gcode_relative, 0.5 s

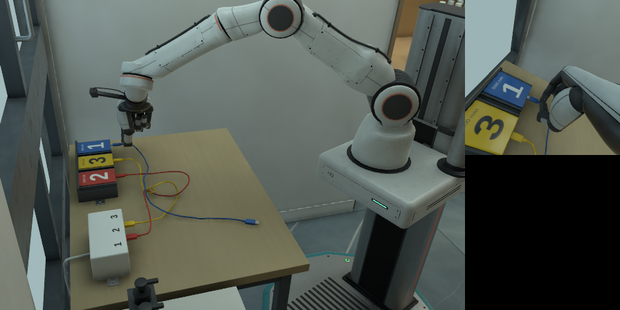R 528 -589 43, 14 5 -99, -43 -90 -11, 0, tips 22 58 155, 26 75 158, 9 64 88, -14 62 79, -31 60 72. Base. Camera 1055 572 773, -55 -66 -52, -78 62 4

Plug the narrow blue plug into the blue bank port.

G91 G1 X1.5 Y-1.2 Z-0.4 A-0.2 B0.2 C0.4 S0.0
M100 (thumb) 1.3 7.7 -5.0
M100 (index) 1.5 -7.6 -5.4
